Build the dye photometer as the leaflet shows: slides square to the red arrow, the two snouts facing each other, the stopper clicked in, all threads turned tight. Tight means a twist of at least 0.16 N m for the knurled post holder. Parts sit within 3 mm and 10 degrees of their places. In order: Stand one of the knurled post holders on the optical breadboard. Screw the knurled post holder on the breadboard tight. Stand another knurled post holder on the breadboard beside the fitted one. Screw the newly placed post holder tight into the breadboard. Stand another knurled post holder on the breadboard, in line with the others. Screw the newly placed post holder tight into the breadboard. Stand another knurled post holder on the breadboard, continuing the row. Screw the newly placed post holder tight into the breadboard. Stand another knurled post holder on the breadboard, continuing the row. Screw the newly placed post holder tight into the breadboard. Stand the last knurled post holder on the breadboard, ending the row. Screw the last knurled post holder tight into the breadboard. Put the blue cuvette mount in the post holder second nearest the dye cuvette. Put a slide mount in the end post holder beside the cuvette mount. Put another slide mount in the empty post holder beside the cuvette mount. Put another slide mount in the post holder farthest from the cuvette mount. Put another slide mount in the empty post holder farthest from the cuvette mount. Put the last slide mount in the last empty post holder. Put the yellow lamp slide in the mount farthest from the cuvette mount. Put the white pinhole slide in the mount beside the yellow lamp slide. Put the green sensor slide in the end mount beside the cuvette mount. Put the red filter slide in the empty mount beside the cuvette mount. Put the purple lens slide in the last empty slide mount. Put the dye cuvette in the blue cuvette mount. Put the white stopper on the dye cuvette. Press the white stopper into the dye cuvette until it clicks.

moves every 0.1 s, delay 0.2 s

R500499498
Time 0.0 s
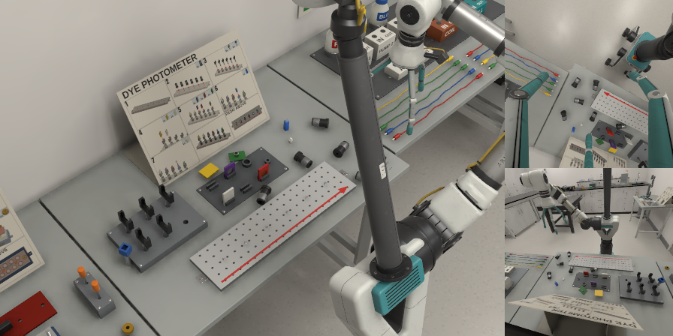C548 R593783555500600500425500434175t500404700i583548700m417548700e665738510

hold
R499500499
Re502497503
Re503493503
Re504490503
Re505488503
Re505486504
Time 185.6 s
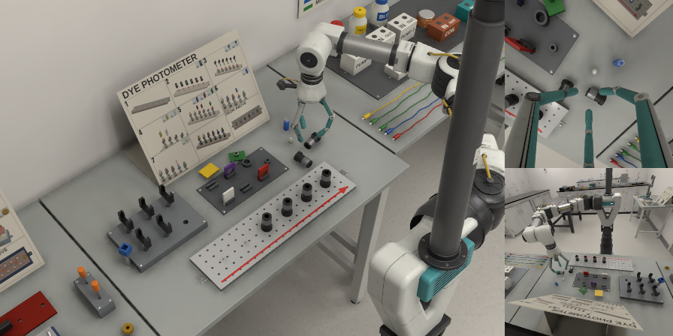C548 R540836583500600500559500581049t500468700i527515699m473515700e626762556

hold
hold
R500509497500503500500t500502499i499500500m501499499
R501518496500506500500t500506498i494497499m507496498
R501525496500506500500t500503500i499499500m502499500
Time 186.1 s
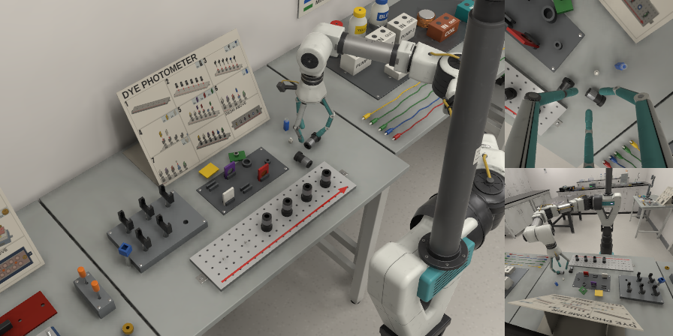C548 R540836583500600500557500583049t500468700i527515699m473515700e626762556

R501524497500505500500t500501500i498499500m502499500
R500521497t500505499i493496499m506497499
R500518497t500502500i498499500m502499500
R500513498t500499501i502501501m498501501
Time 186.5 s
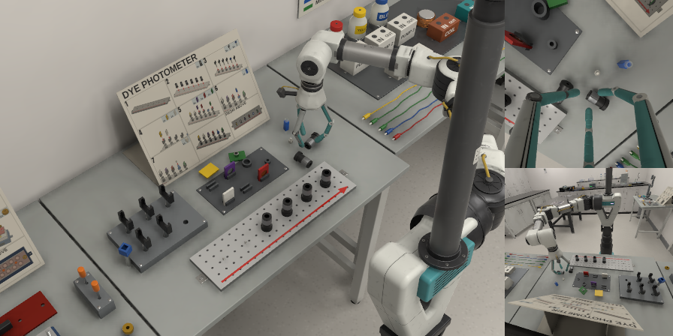C548 R541843582500600500561500579041t500472699i523514699m477513699e626765556

hold
hold
hold
hold
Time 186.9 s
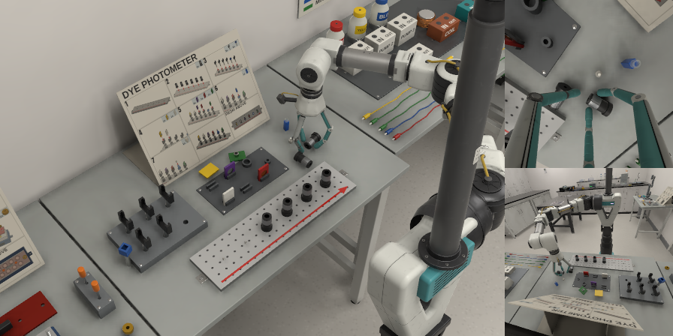C548 R541848582500600500562500579041t500473700i523513700m477513699e626767556

Ri497499501m502499501
Ri496498500m504498500
Ri495497499
Ri495497499m505497499
Ri496497499m504497499
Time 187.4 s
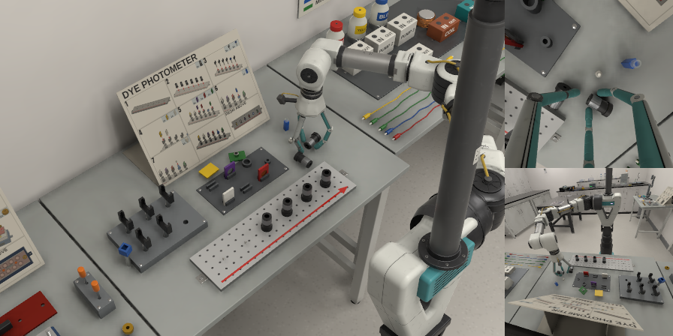C548 R541848582500600500562500579037t500473700i521512700m479512700e626767556

Ri496498499m504498499
Ri496498499m504498499
Ri496498499
hold
Rm504499500
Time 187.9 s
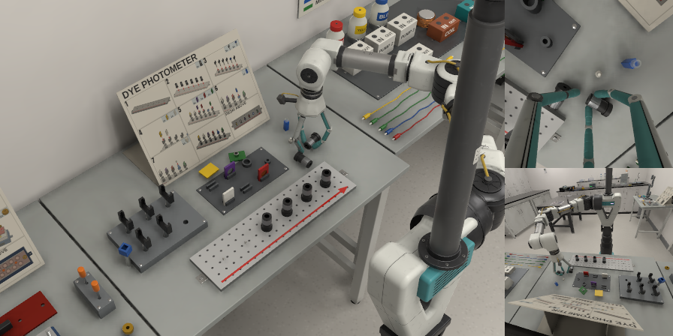C548 R541848582500600500562500579031t500473700i517509699m483509699e626767556

Ri496500500
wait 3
R502494500
R503489502
R505485504
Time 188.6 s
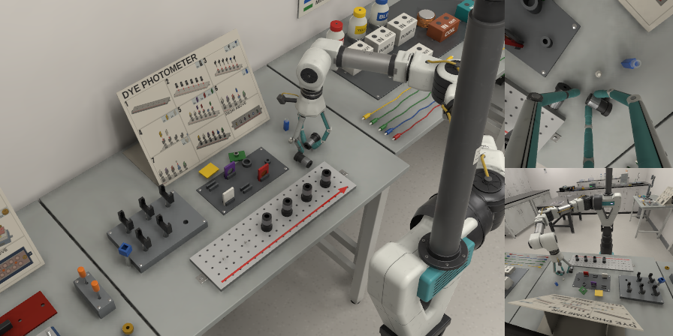C548 R541848582500600500562500579031t500473700i516509700m483509700e626767556

R507484506
R508485508e504492500
R509486510499500501500
R510488511493500506500
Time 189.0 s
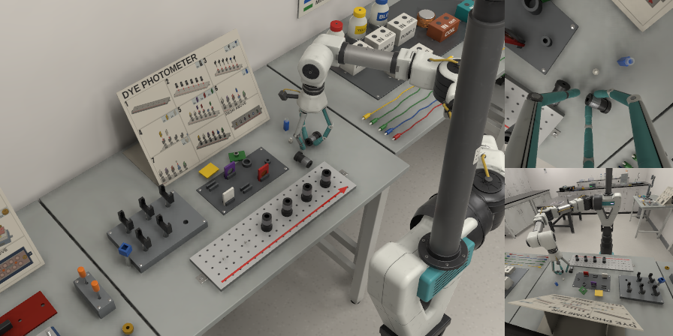C548 R542844584500600500562500579031t500473700i516509700m483509700e627765556

R512490514486500511500
R514493515481500516500
R514495517478500518500
R514498517477500519500
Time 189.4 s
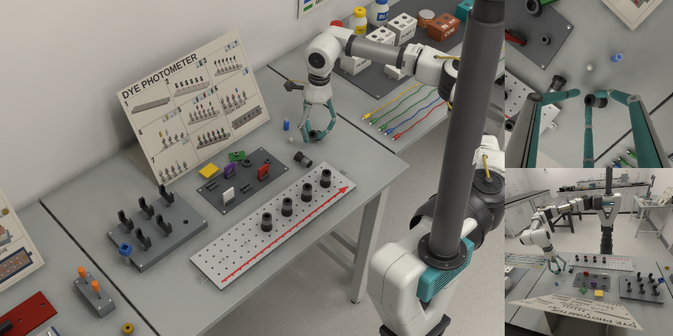C548 R545841587494599491561511578031t500473700i516509700m483509700e632766556

R514500517477500520500
R514503516477500520500
R513504515478500519500
R510504510484500514500
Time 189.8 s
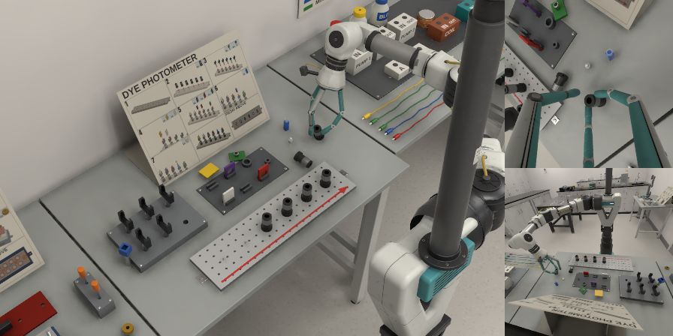C548 R548840592474591466556542571031t500473700i516509700m483509700e634773555

hold
hold
hold
hold
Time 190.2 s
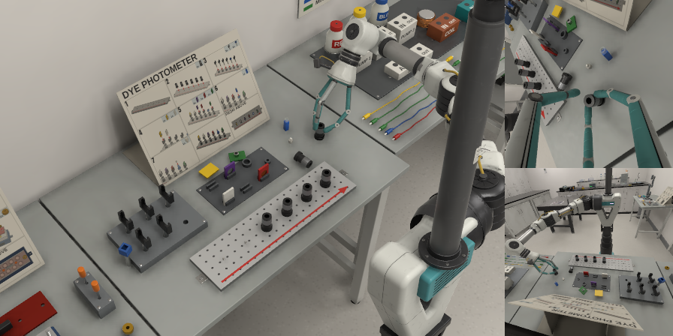C548 R550840594462579452548561563030t500473700i516508700m483508700e630778555

hold
R498497496507500494500i498500500m502500500
R497496494515500488500i500501500m500501500
R495495492521500483500t500499500i501501500m499501500
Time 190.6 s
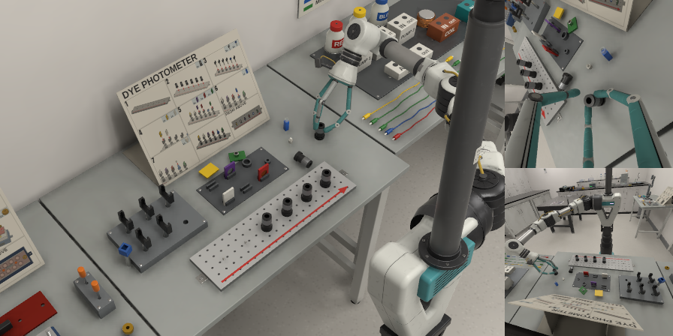C548 R550840594462580453549561563030t500473700i516508700m483508700e631778555

R495496491523500482500t500498500i501501500m498501500
R495497492524500481500t500497500i502501500m498501500
R494498492524500481500t500497500i502502500m497502500
R494498492524500481500t500496500i508505500m493505500
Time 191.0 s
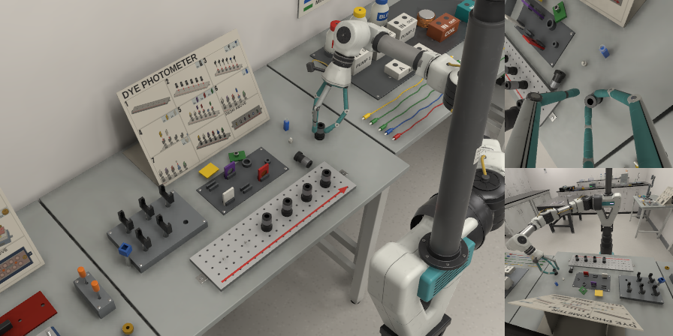C548 R550841593479594473558535574034t500471700i518509700m481509700e634771555

R495499493523500482500t500499500
R497499496517500487500t500501500
R500499499t500503500i501501500e492491501
R503499502
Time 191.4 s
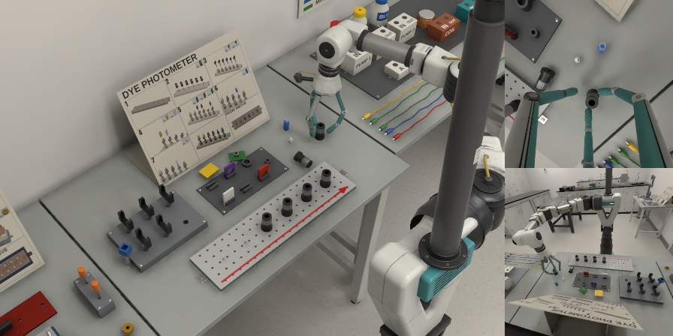C548 R550841593497600497561504579047t500469700i526514700m474514700e632765556

R504500503
hold
hold
R501499500
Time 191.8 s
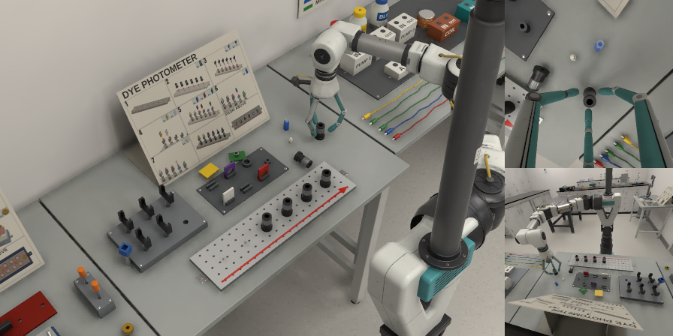C548 R551842595500600500561500579046t500471700i526514700m474514700e632763556

hold
hold
hold
Rt500503500i496498500m504499500
